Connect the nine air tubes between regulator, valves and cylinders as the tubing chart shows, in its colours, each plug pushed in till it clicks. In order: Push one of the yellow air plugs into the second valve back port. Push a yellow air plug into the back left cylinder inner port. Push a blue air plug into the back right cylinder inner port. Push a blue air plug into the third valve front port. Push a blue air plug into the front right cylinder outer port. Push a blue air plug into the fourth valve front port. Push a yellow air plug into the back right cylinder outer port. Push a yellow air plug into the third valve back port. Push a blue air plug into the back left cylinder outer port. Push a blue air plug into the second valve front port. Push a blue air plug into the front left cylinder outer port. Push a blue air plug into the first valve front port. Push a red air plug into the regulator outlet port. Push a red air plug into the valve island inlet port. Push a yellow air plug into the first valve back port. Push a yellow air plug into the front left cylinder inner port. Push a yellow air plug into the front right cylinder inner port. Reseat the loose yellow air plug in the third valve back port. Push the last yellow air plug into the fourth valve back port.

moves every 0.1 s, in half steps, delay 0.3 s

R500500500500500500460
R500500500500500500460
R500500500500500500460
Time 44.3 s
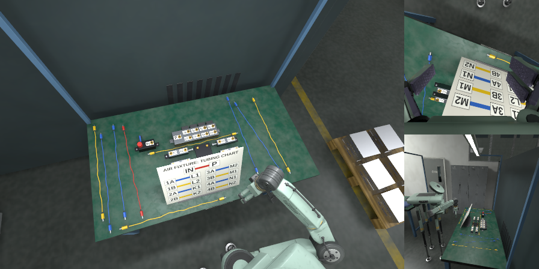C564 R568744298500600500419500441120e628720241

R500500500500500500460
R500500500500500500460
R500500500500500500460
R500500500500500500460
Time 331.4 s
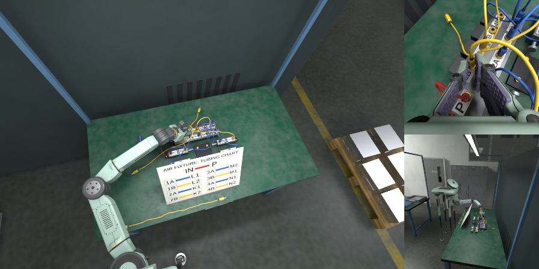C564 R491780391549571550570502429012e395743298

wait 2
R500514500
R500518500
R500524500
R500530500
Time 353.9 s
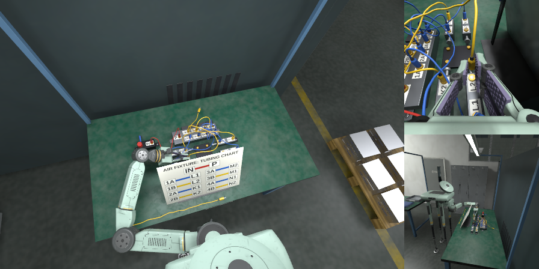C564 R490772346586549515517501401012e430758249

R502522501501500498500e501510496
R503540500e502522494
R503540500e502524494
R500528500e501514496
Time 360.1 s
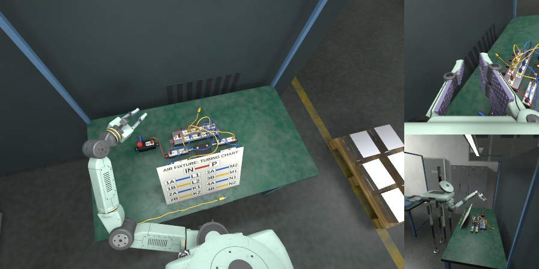C564 R429694374535526590582538457027e431738255

R331272371568448461500e509466511
R343312358565456459500e509472511
R352350353564462457500e506476511
R370392363557470462500e506480508
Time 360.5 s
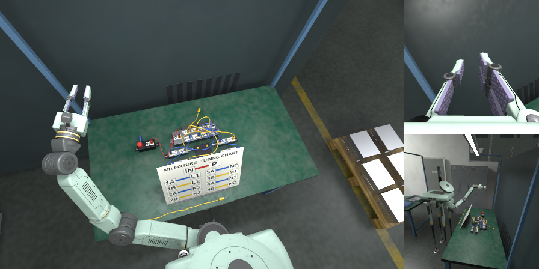C564 R398648359501485599596527503027e433731258

R382422374550476464500e508482507
R402448393543484469500e506484508
R423468415536488473500e503492505
R442482439527490481500e503496505
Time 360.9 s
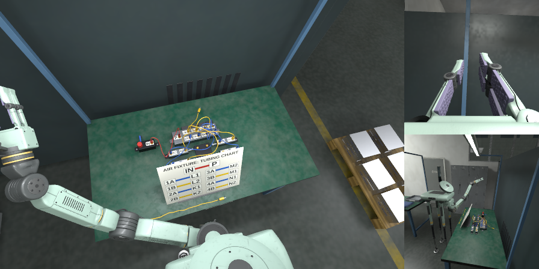C564 R366618327467450580594488531027e435723260

R460490460519492487500e502496504
R480496480509496492500e502498504
Re499502502
R498498499
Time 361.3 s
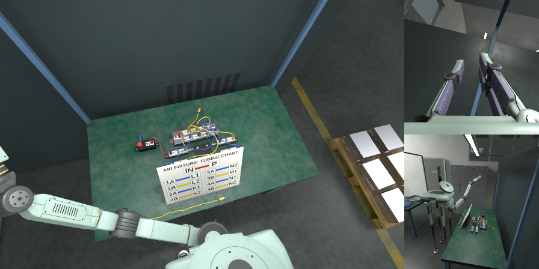C564 R353614313455441567589468532027e436721261

hold
hold
B499499500
B495495500
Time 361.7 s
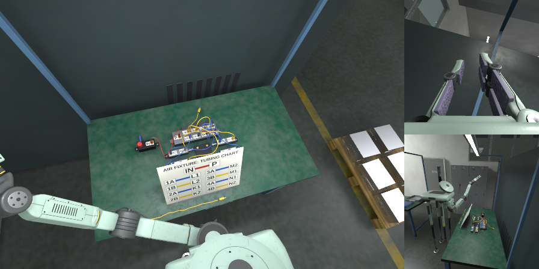C564 R352613312454441566589466532027e436720261

B490489500
B484483500
B479477500
B473472500
B469467501
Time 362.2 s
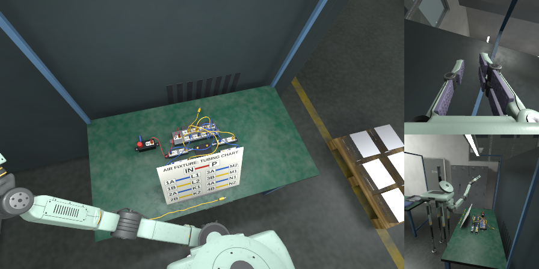C564 R356614311454441566589466532027e441720259

B466463501
B464460500
B462458500
B460457500
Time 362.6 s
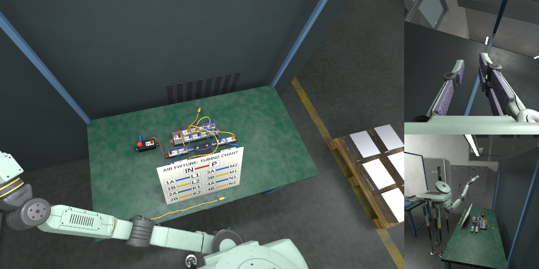C564 R371613302454441566589466532027e457720250

B460457500
B461458500
R499502502 B463460501
B465462501
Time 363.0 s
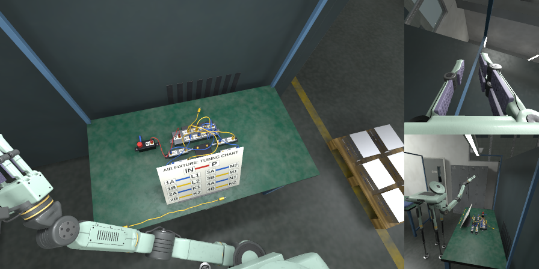C564 R389613293454441566589466532027e473720242

B468465500
B472470500
B476474500
B481480500
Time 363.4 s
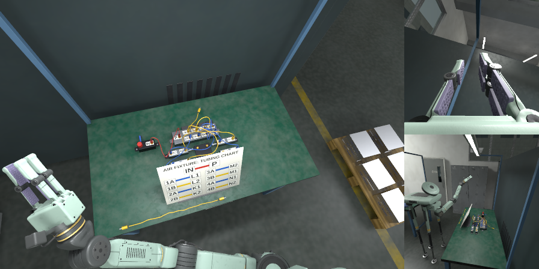C564 R412613281454441566588466532027e498721229

B487487500
B494493500
hold
hold
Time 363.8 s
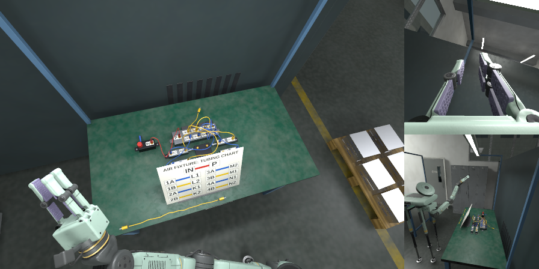C564 R425613275454441566589467532027e509721224

hold
hold
hold
hold
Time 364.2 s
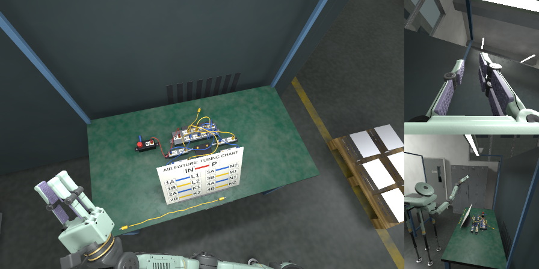C564 R425613275453441566588466532027e509720224

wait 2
R501496498503500500500
R502488494511502499500
R505478485523504498500
R507468474532506496500e502510528
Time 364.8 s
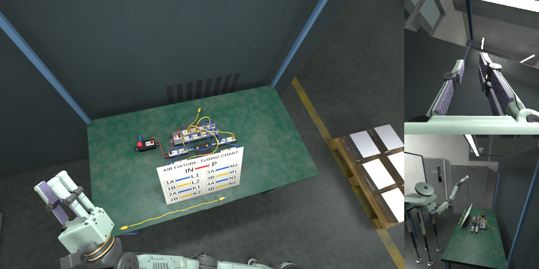C564 R426613274453440565588466532027e509721224

R506462463544508496500e504512541
R499466449555508492500e505514549
R487480433564510487500e508520555
R472500417574510482500e511522563
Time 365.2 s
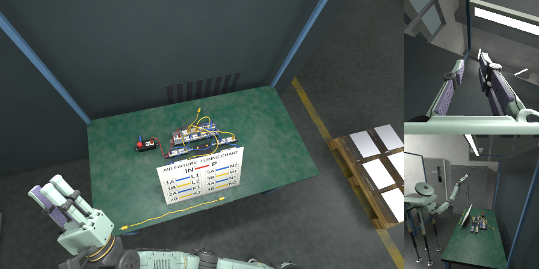C564 R427607269455428553589458520027e510722229

R455530408579510476500e516526570
R437570402586510469500
R417620407589508461500
R406670419593506454500e534538583
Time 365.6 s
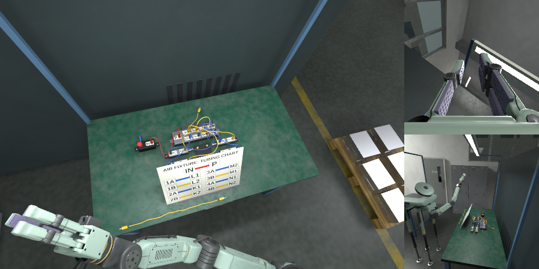C564 R422606253448417517583445489027e512726241

R405720441591504447500e538538584
R413762469587500443500e544538581
R429798499581496438500e548538576
R455818524573494434500e552538572
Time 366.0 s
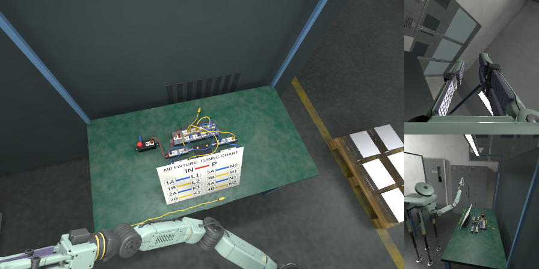C564 R403639236424440473563443448027e518734257

R486824549565492432500e554538566
R517812565555490434500e552530559
R545794573548488436500e552530550
R568772575538486438500e550526543
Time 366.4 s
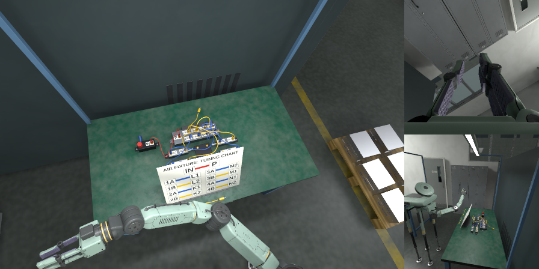C564 R393703240411498454541454421027e529743273

R580736570530486444500e548522536
R582690561524488452500e535516527
R574646546516490461500e530512521
R560608534511492469500e522506514
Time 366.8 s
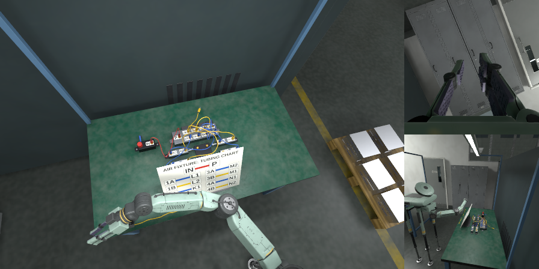C564 R403753253422542453532462413027e537748281

R540568521507494480500
R519528509
R504506501
hold
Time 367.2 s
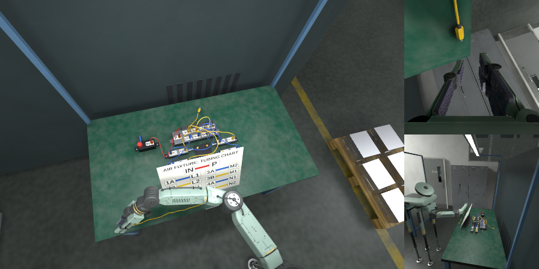C564 R417781262438564454528463411027e545752286

hold
R501524498500504497500
R503548497498506496500
R501550498
R500534500
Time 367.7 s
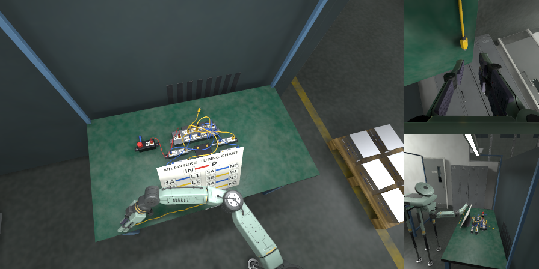C564 R419783263440566454528463411027e545753286

R500522500
R500518500
R500510500
hold
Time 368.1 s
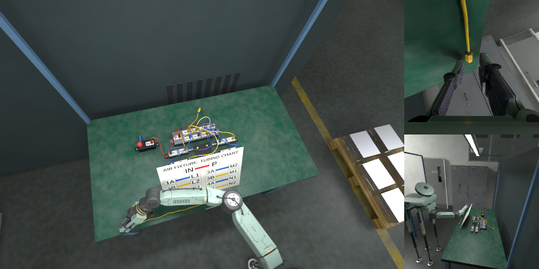C564 R419792262440566455525462411027e546757286

hold
R501508498498500499473
hold
hold
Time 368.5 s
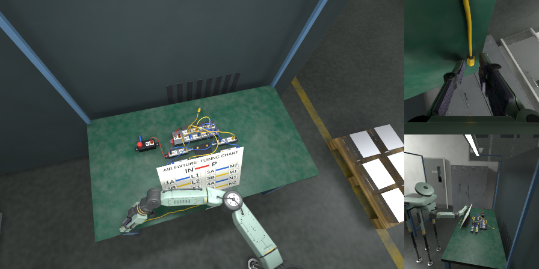C564 R419793262439566455525463411027e546758286

hold
R500504497
hold
hold
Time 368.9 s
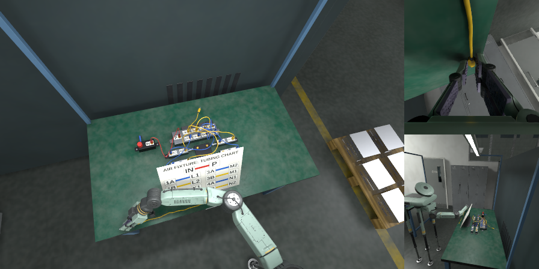C564 R419794262439566455525462411013e546758286

hold
hold
hold
R498492499
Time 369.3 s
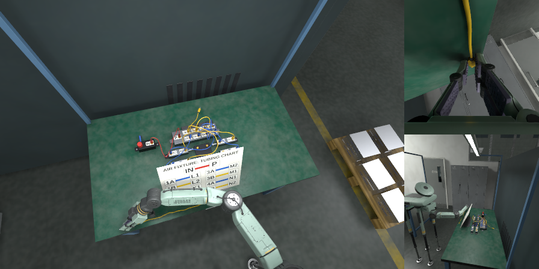C564 R419794262440566455525462411012e546758286

R498480499e497480500
R500460500
R500442500
R500424500
R500408500e493448496
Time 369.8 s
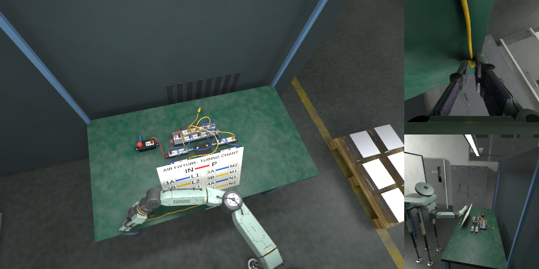C564 R419792262440566455525462411012e546757286

R504400501501510498500
R510396501500520500500
R519400503500526500500e533428510
R526402507500526500500e540422509
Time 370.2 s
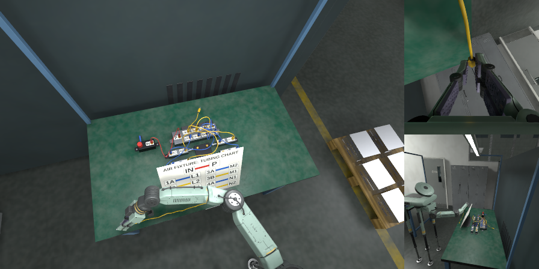C564 R419775262440566455524462411012e546745286

R533402508500526500500e547424507
R537406509500524500500e548426502
R542408510500524500500e551426499
R546410511500524500500e548442499
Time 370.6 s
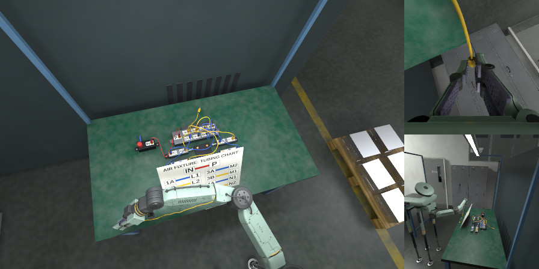C564 R423754263433566468507462408012e554730288

R550412512500526500500e544466504
R555414513498526499500e536488507
R556420515498524499500e526502510
R561422516500524500500e527498508
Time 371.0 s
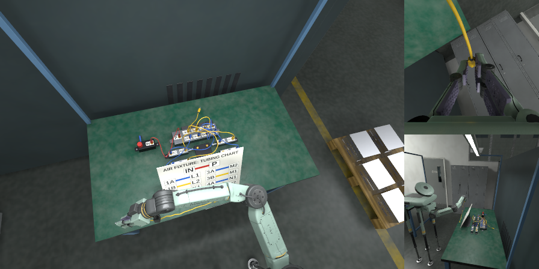C564 R431737265428566479493462408012e562719288

R566428518500526500500e529494507
R569436518500526500500e529496507
R558466516500520500500e523508510
R545492512501514498500e525512511
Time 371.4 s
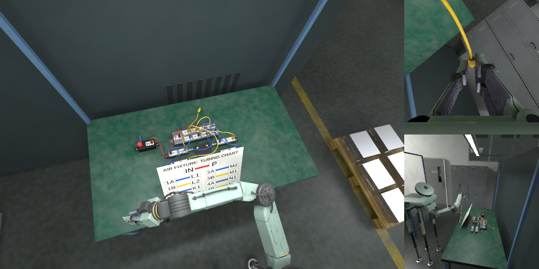C564 R443720268425566492476462411012e569717290

R553476509503502503500e539506510
R571444506506492508500e556498509
R588428505508488512500
R595432506508486512500
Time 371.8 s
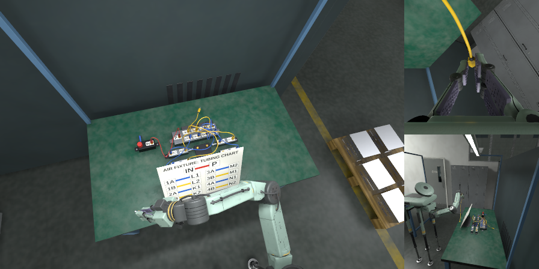C564 R456711271425566504463462415012e578718292

R597440507508486512500
R600442507506486511500e566516507
R600442507506486511500e563518504
R601442506505484512500e557524505
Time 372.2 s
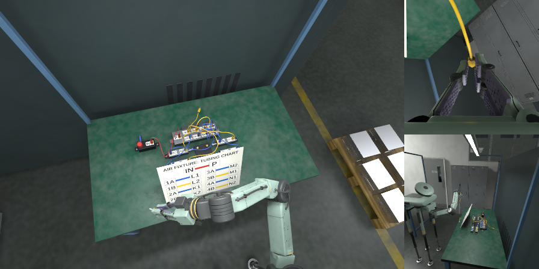C564 R475697272419558501473464410012e592720294

R603444507507484514500e553526503
R601446509505486512500e548526502
R604446508504486514500e545524500
R604446508504484514500
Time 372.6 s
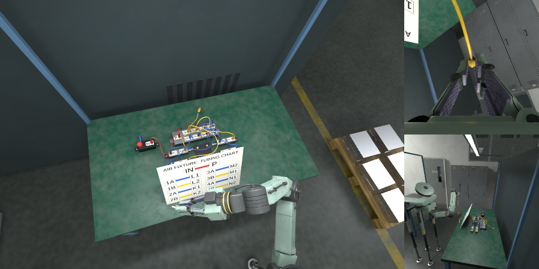C564 R496685274414551495485467407012e604724295

R604448508504484514500
R607448508504484514500e539514494
R607450508502484515500e546506490
R606448510502484515500e540506490
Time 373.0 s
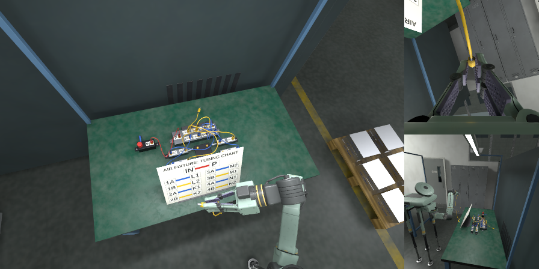C564 R515675275410543490496469405012e611728295

R606450510502484515500
R606452510501484514500
R608454509500484516500
R608454509500484516500
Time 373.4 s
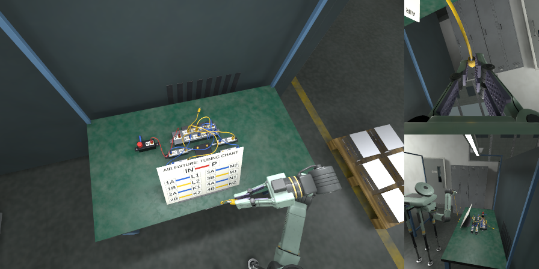C564 R537664276408534481509472405012e620730293

R610458511500484516500e522494490
R606464510500484516500e526494488
R588480508499486513500e521504491
R566496507499490510500e513508498
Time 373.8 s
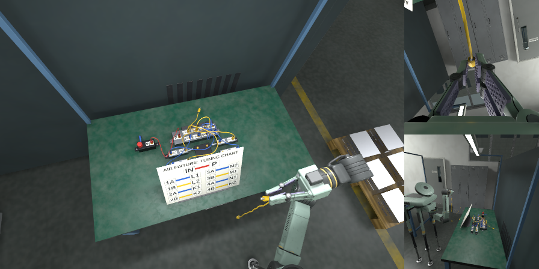C564 R562654278407522470524474406012e625730292

R531504503
hold
R500500500500498500500
hold
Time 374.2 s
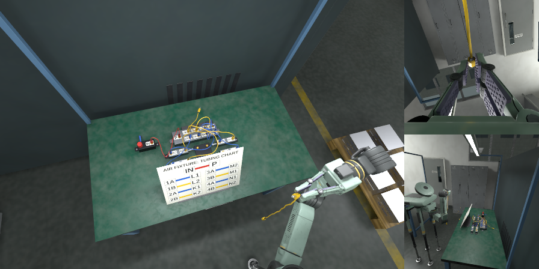C564 R579650280408515463533476409012e629731290

hold
hold
B503498500
B509494500
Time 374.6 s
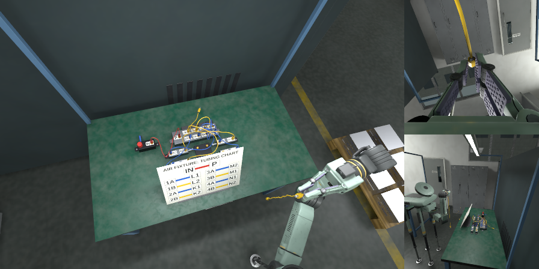C564 R579651280409514462534476409012e628731291

B517488500
B525482500
B533477500
B540472500
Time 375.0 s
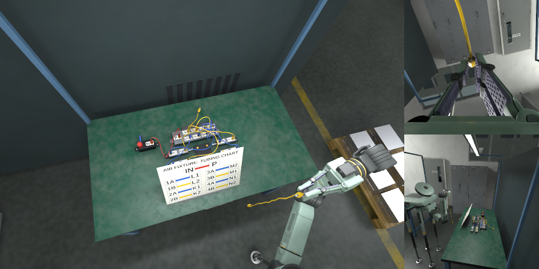C564 R580650282409515462534477409012e630731294

B546467500
B550464500
B554461501
B557459501
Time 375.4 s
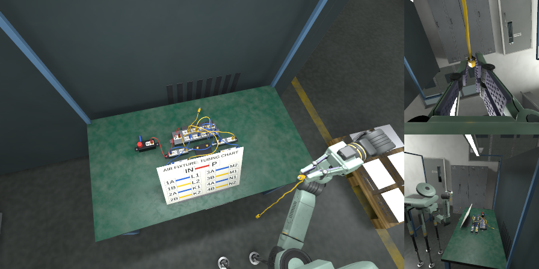C564 R585650299409515462534477409012e636731313

B558458500
B558458500
B558459500
B554461500
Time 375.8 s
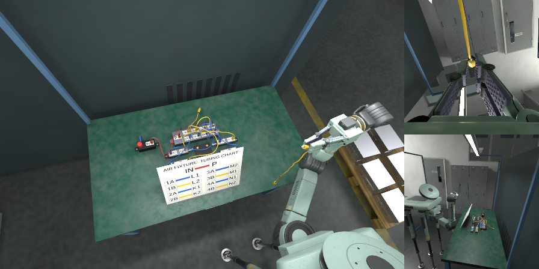C564 R595651325409514462534476409012e646731339

B552462500
B546467500
B542471500
B535476500
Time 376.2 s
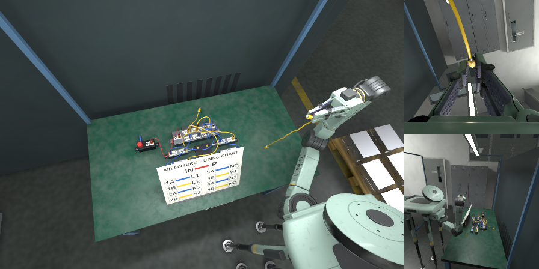C564 R605651353409515462534476409012e655731366

B528479501
B520485501
B512491500
hold
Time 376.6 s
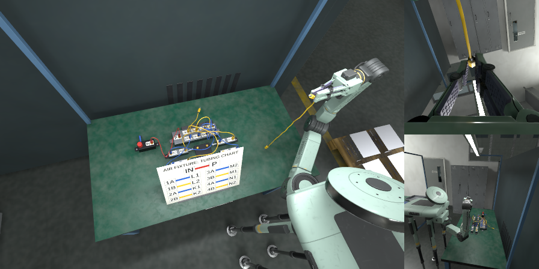C564 R611651370409514462534476409012e660731381

hold
hold
hold
hold
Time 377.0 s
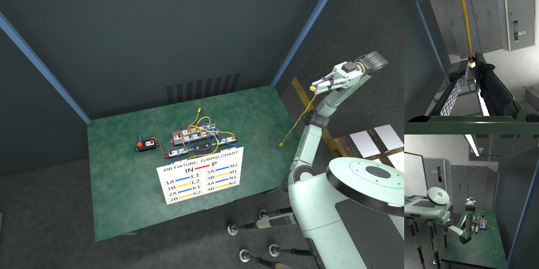C564 R614651377409514462534476409012e663731388

hold
hold
hold
hold
